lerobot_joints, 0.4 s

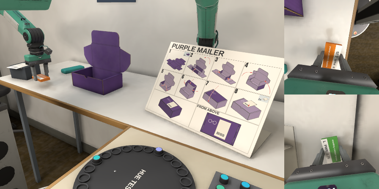R joints 75 45 -121 57 105 -50 -84, 644 -494 58, 1 0 -100, 100 6 1, 49. L joints 63 52 -125 126 37 -62 -5, 285 240 55, 0 1 -100, -99 17 0, 49. Torso joints 885. Base. Camera -361 -737 398, 80 46 -38, 50 -86 1
{"right_j1.pos": 75.4, "right_j2.pos": 45.2, "right_j3.pos": -120.6, "right_j4.pos": 57.3, "right_j5.pos": 104.9, "right_j6.pos": -49.7, "right_j7.pos": -84.1, "right_grip.pos": 44, "left_j1.pos": 62.6, "left_j2.pos": 52.2, "left_j3.pos": -124.5, "left_j4.pos": 126.3, "left_j5.pos": 36.6, "left_j6.pos": -61.6, "left_j7.pos": -5.4, "left_grip.pos": 45, "t1.pos": 885.0, "forward.pos": 0.0, "left.pos": 0.0, "turn_left.pos": 0.0}

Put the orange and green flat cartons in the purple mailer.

{"right_j1.pos": 81.3, "right_j2.pos": 47.6, "right_j3.pos": -122.8, "right_j4.pos": 64.4, "right_j5.pos": 103.0, "right_j6.pos": -51.9, "right_j7.pos": -78.6, "right_grip.pos": 42, "left_j1.pos": 62.8, "left_j2.pos": 53.1, "left_j3.pos": -122.0, "left_j4.pos": 128.7, "left_j5.pos": 38.5, "left_j6.pos": -64.3, "left_j7.pos": 0.5, "left_grip.pos": 43, "t1.pos": 885.1, "forward.pos": 0.2, "left.pos": 0.1, "turn_left.pos": 0.0}
